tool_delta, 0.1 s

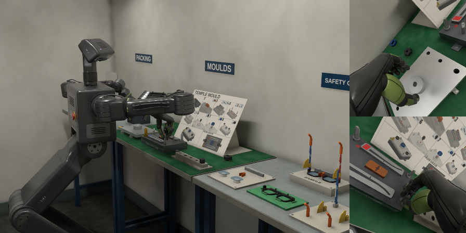R -51 518 2025, 1 100 1, 86 -1 51, 2, tips 15 36 124, 24 53 125, 6 54 125, -10 42 56, -22 42 50. L -217 510 2386, -1 100 0, -97 -1 -24, 64, tips 15 -8 124, 21 -86 125, 4 -87 125, -12 -87 122, -28 -89 109. Base. Camera 600, 0 20 98, 100 1 0

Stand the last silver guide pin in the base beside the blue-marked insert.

R500500504500500500498t502511497i498494498m500495498r499501500l500500500 L500500500500500500499t500500500i500500500m500500500r500500500l500500500 B500500500
